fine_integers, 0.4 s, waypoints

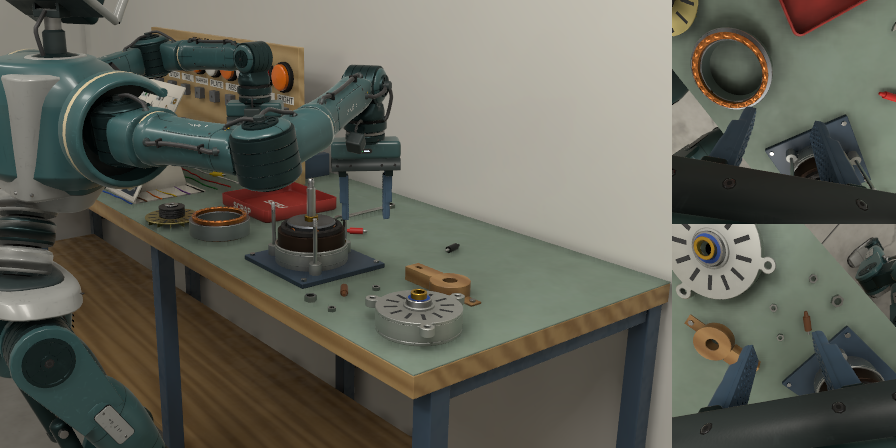R 386 -403 1011, 1 -1 -100, -82 57 -2, 56. L 433 22 1014, 1 0 -100, 77 -64 1, 56. Base. Camera -466 -1493 1412, 56 77 -29, 81 -59 0
38632,-40304,101130,-14537,27768,-231,5581,43347,2198,101384,28367,13364,163,5576,0,0,0

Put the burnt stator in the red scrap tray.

38107,-26980,100403,-14553,27768,-76,5581,46173,-11172,100513,27979,14062,88,5576,-14,14,1
